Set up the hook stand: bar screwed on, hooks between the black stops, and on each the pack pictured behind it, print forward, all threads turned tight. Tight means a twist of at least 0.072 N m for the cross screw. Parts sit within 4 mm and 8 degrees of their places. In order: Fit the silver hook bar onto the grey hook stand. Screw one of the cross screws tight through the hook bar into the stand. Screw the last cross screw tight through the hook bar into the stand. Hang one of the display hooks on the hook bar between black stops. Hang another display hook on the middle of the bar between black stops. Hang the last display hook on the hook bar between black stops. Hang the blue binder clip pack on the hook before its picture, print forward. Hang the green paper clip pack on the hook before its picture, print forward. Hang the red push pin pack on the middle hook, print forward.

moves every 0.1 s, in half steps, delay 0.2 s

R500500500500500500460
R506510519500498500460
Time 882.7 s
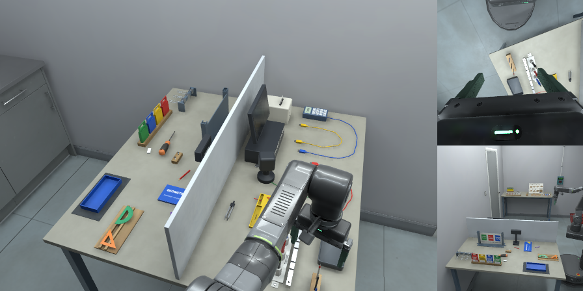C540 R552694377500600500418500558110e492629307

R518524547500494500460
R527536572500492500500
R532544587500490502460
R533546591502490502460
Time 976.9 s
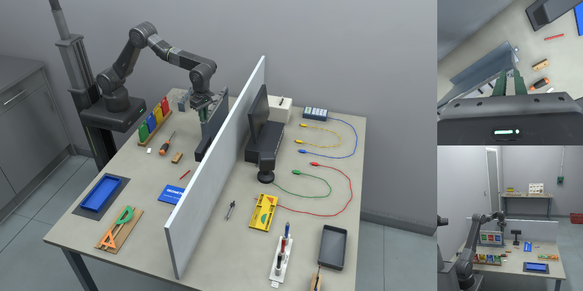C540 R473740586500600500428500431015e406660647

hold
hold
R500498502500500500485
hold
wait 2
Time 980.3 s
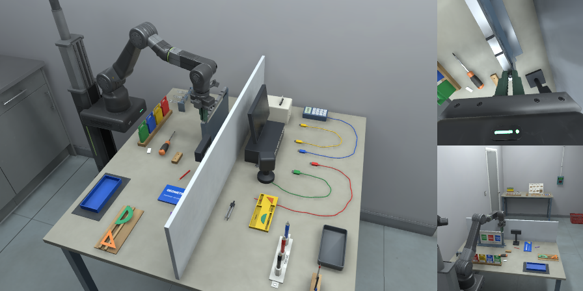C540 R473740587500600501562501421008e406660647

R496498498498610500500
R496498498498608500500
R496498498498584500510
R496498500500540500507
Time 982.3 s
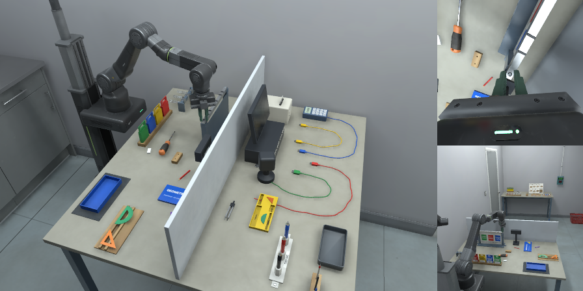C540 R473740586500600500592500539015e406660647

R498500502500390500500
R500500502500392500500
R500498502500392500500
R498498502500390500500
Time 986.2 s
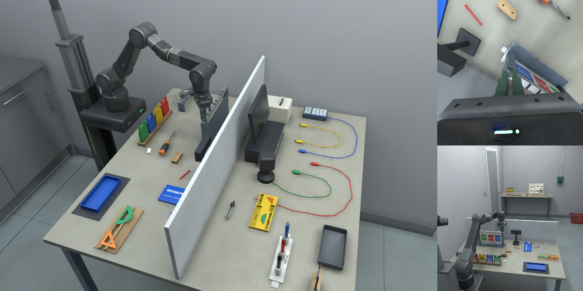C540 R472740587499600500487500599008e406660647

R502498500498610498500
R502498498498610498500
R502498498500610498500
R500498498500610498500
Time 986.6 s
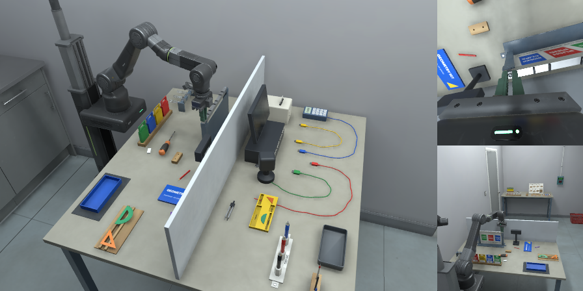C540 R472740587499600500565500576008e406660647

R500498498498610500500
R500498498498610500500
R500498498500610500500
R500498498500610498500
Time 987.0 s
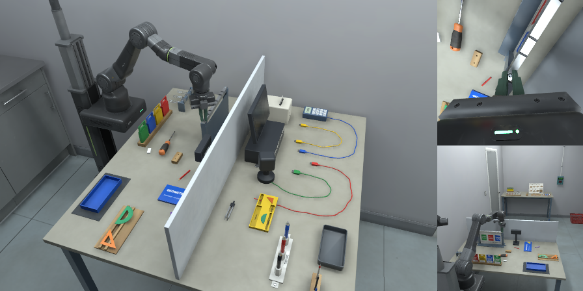C540 R473740587499600500600501503008e406660647

R500498498498610500500
R498498498498610500500
R498498498500610500500
R498498498500610500500
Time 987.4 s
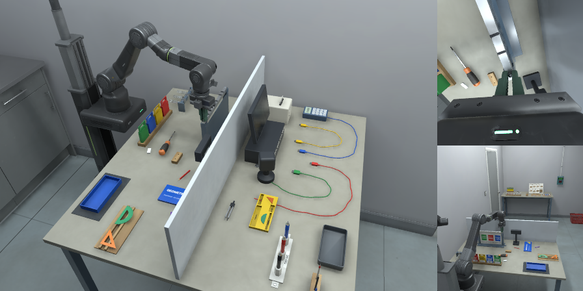C540 R473740587499600500570501428008e406660647

R498498498498610500500
R498498498498610500500
R498498500498584500510
R498498500500540500507
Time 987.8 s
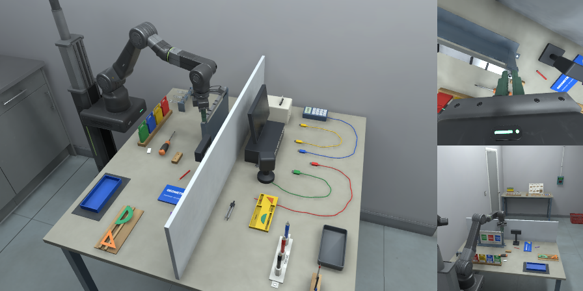C540 R473740587500600500493500400008e406660647

hold
hold
R498498502498500500500
hold
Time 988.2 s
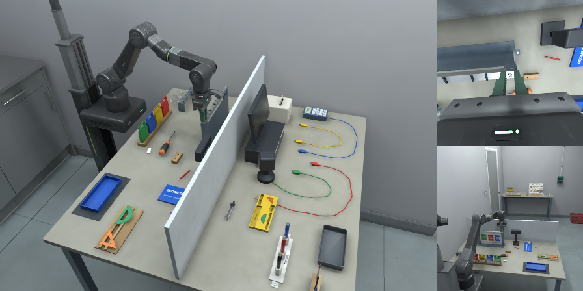C540 R473740586500600500466500406015e406660647

R498498502500474500500
R498498500500430500500
R498498502500402500500
R498498502500392500500
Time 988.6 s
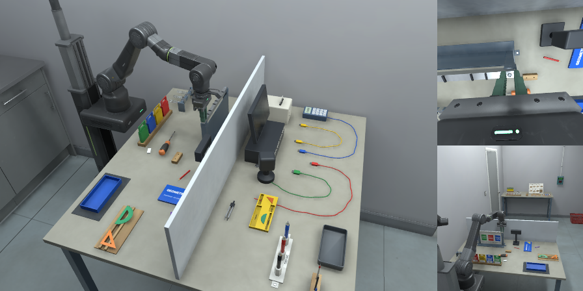C540 R473740586500600500480500402015e406660647

R500498502500390500500
R500498502500390500500
R498498502500390500500
R498498502500392500500
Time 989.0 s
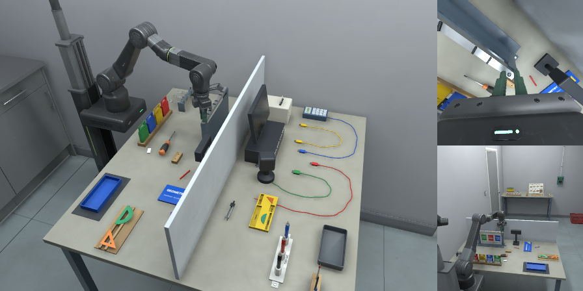C540 R473740586500600500558500419015e406660647

R498498502500392500500
R498498502502390500500
R498498502502390500500
R498500502500390500500
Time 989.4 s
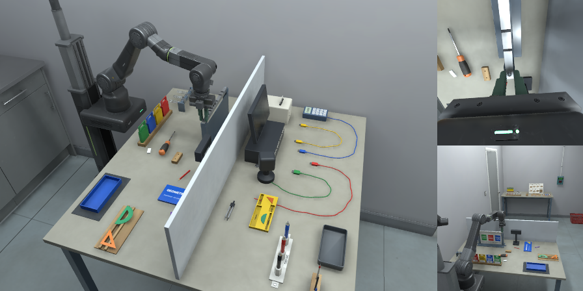C540 R473740586500600500599500488015e406660647

R498500502500390500500
R498498502500392500500
R498498502500392498500
R498498502500390498500
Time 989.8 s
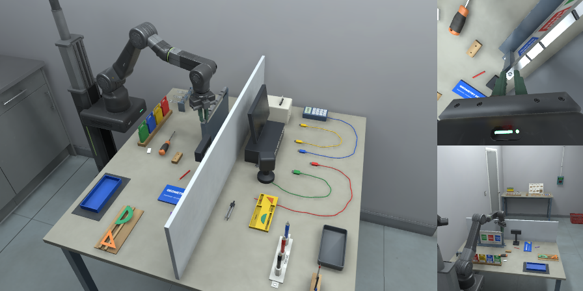C540 R473740586499600500576500565015e406660647

R498498502500390500500
R500498502500390500500
R500498502500390500500
R498498502498392500500
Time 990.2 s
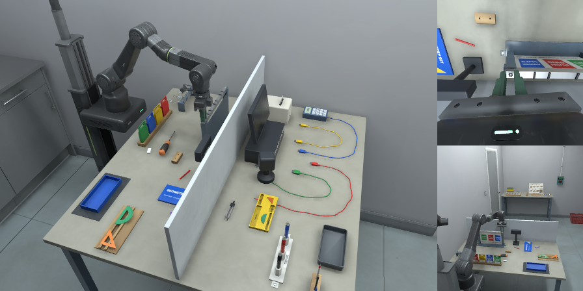C540 R473740586500600500502500600015e406660647

R498498502498392500500
R498498502500390500500
R498498500500390500500
R498498500500390500500
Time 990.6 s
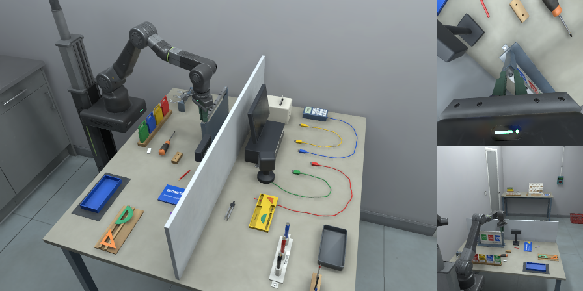C540 R473740586499600500428500569015e406660647

R498498502500390500500
R500498502500392500500
R500498502500392498500
R498498502500390498500
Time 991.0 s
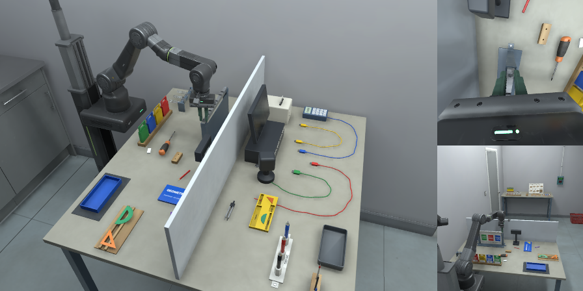C540 R473740586499600500400499493015e406660647

R496498502500416500500
R498498502500460500500
hold
hold
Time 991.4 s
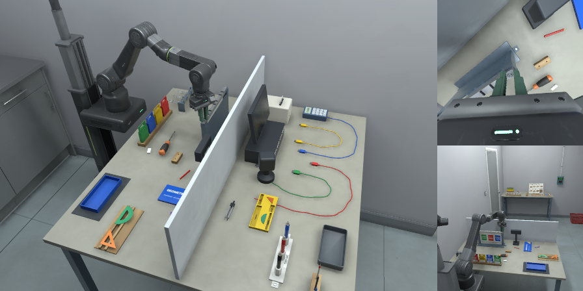C540 R473740586500600500427500432015e406660647

R498500502
R498502502500500500485
hold
hold
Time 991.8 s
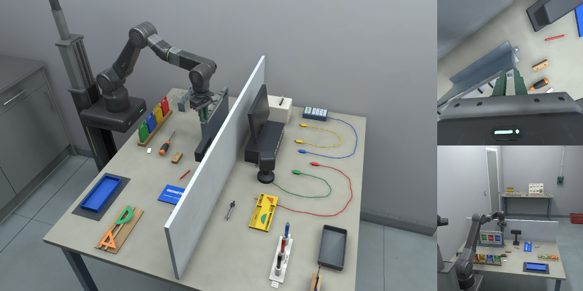C540 R473740586500600500428500431015e406660647

hold
hold
hold
R498500502500508500500
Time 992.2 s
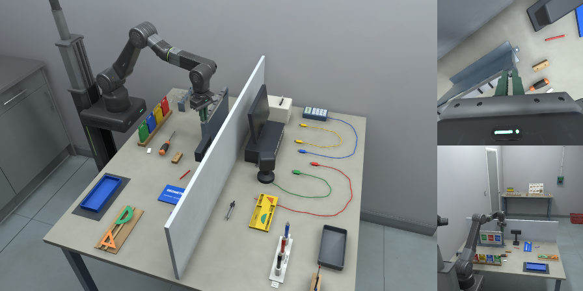C540 R473740586500600500428500430008e406660647

R498500502500546500500
R498500502500588500500
R498500502500606500500
R498500502500608500500
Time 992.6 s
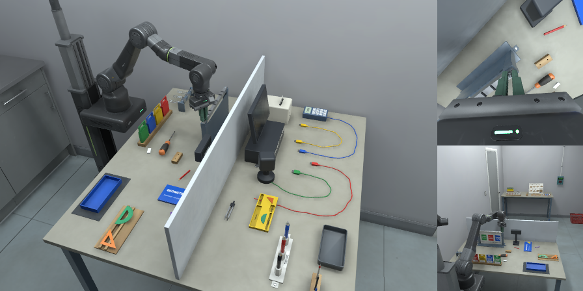C540 R473740586500600500409500459008e406660647

R498500502500610500500
R500500502500610500500
R500500502500610500500
R500500502500610500500
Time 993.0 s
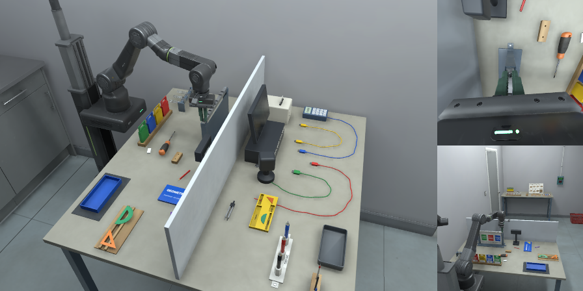C540 R472740586500600500408500540008e406660647

R500500500500608500500
R500500500500608500500
R502500500500610500500
R502500500500610500500
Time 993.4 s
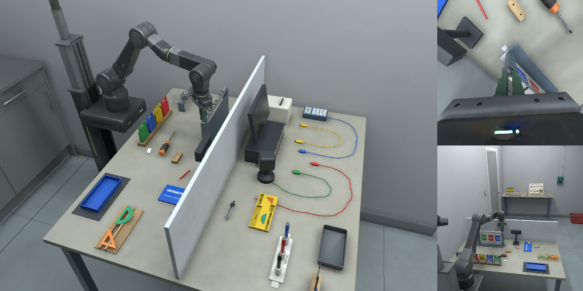C540 R472740586500600500467500594008e406660647

R500500500500610500500
R500502500498610500500
R498502500498610500500
R498500500500610500500
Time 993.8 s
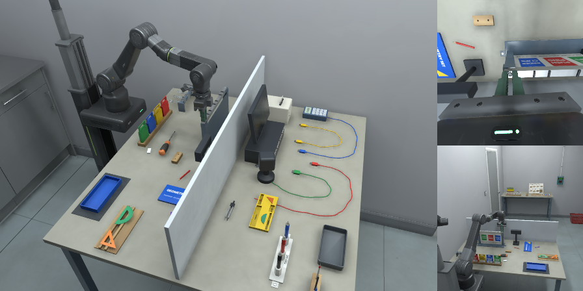C540 R473740586499600500548500588008e406660647

R498500500500612500500
R498500502500612500500
R498500502500610498500
R498500502500610498500
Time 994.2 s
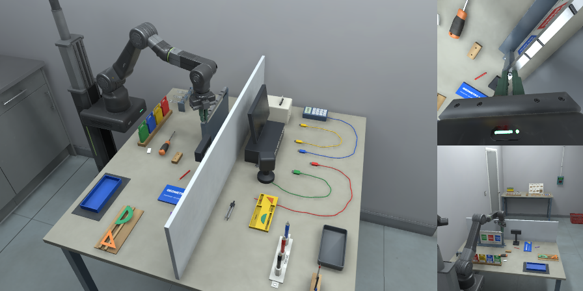C540 R473740586499600500597501523008e406660647

R500500502500610500500
R500500502500610500500
R502500502500610500500
R502500502500610500500
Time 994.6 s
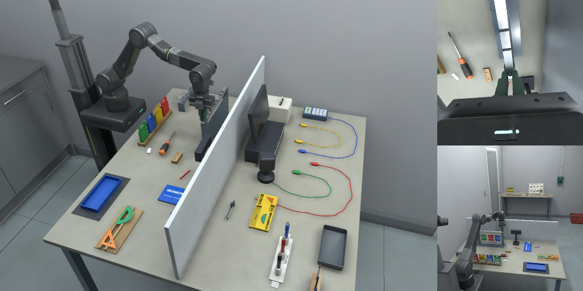C540 R472740586500600500583500444008e406660647

R502502502498610500500
R502502500498610498500
R500502500498610498500
R500500500500602500510
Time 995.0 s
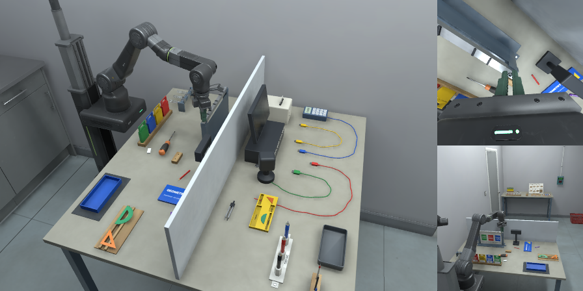C540 R473740587500600500514500401008e406660647

R498500500500564500507
hold
R498500500500504500500
hold
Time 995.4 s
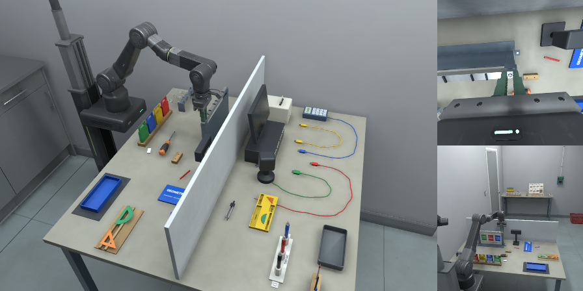C540 R473740587500600500466500406018e406660647

hold
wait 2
R496466508500490500500
R493436518500476500525
R488438546498444498500
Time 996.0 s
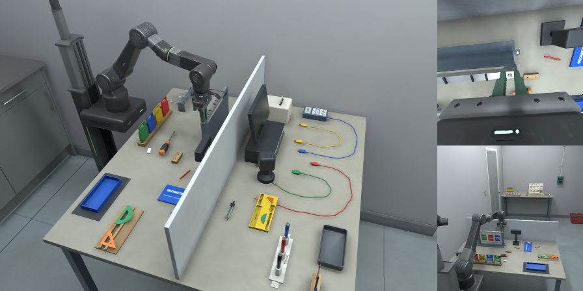C540 R473740587500600500466500406015e405659647

R485464572498410498500
R483482585500394500500
R483494585500392502500
R483498583500394500500
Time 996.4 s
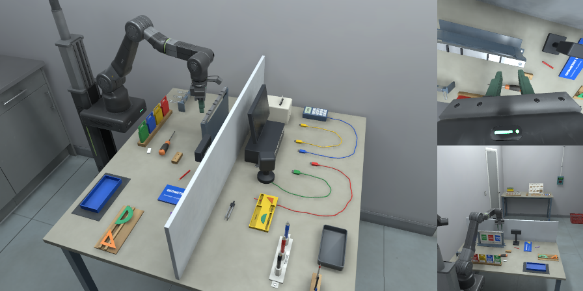C540 R470729598501600500517499401040e399650657

R483498583502394500500
R481498583502392500500
R481500583500392500500
R481502587500392500500
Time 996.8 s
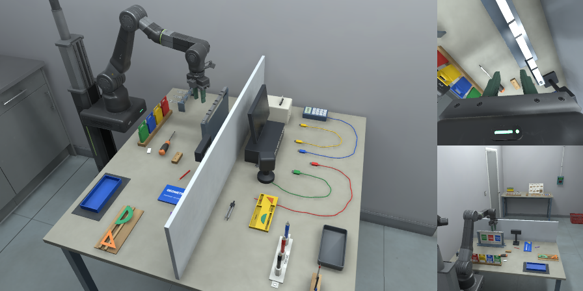C540 R467729616500600500583500445040e392643666

R481506589500392500500
R481510591500394500500
R481512593502394500500
R478516597502394500500
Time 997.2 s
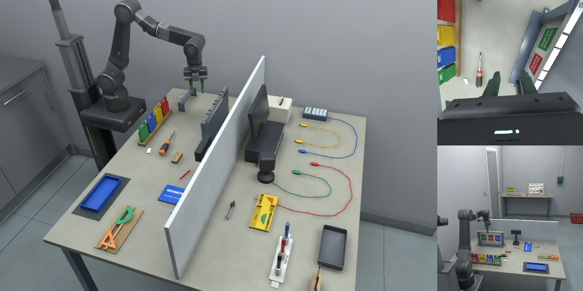C540 R463730635500600500597500524040e385638676

R476522601500394500500
R476528603500398500500
R478530603500404500500
R478534603500408500500
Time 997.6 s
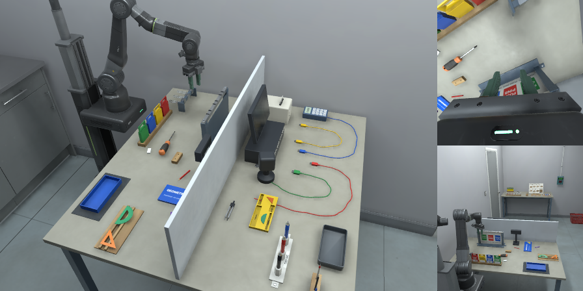C540 R459735657500600500550500587040e379635684

R478536601500410500500
R478538599502412500500
R478538599502412502500
R478536601500412500500
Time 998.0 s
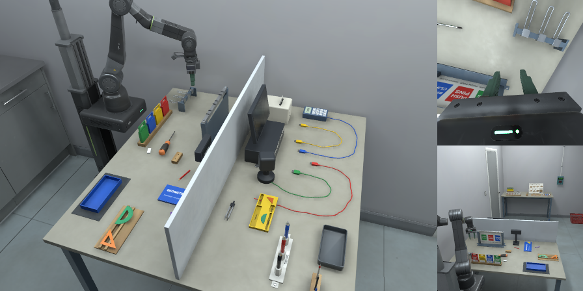C540 R455743680500600499482501598040e377635691

R478538601500414500500
R476542597502416500500
R481548589502422500500
R486554562502444500500
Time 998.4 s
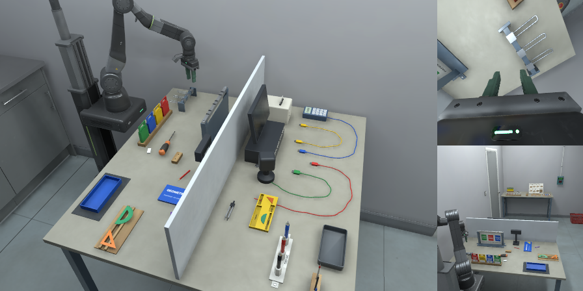C540 R450752702500600499425501566040e378636699

R493554534502470500500
R496534512502488500500
hold
hold
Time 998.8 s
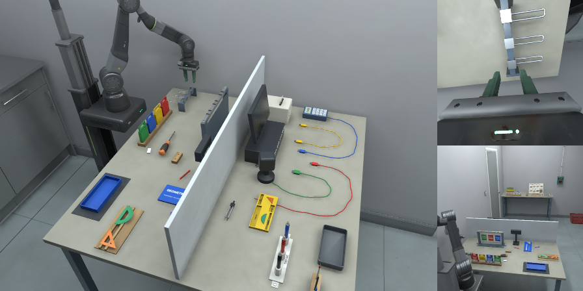C540 R448763714499600499406500535040e384639705

hold
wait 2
R498498496
hold
R498500496
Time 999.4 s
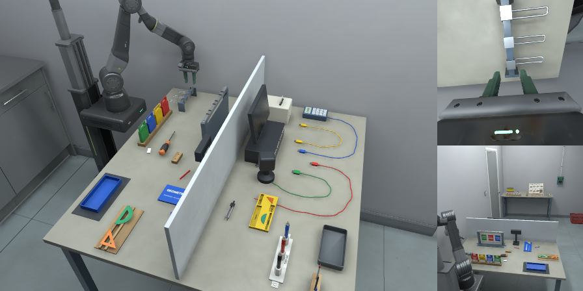C540 R448763714500600500406500535040e383639705

hold
hold
hold
R494524500
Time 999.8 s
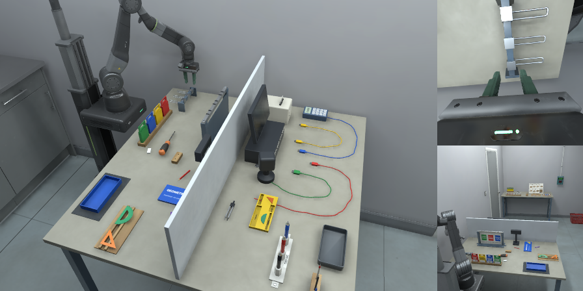C540 R448763714500600500406500535040e384639705

R492550500
R494552498
R496542498
R498536498
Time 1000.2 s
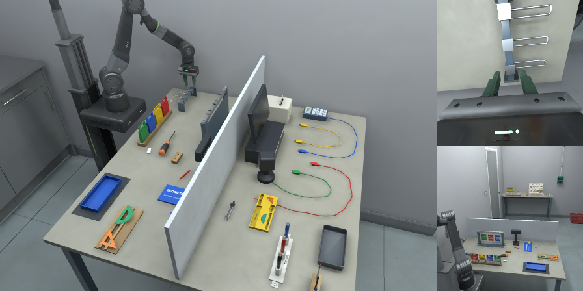C540 R447772714500600500406500535040e389641707

R498532500
R498518498
R498504498
hold
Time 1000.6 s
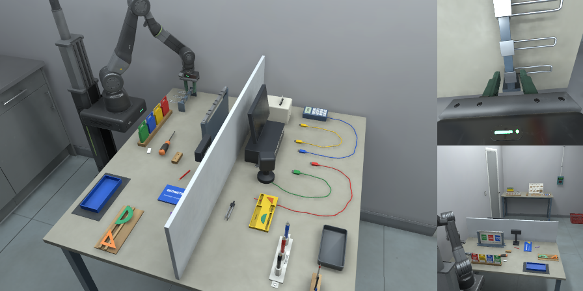C540 R447778714499600500406500535040e393644709

R498498500500500500460
hold
hold
hold
hold
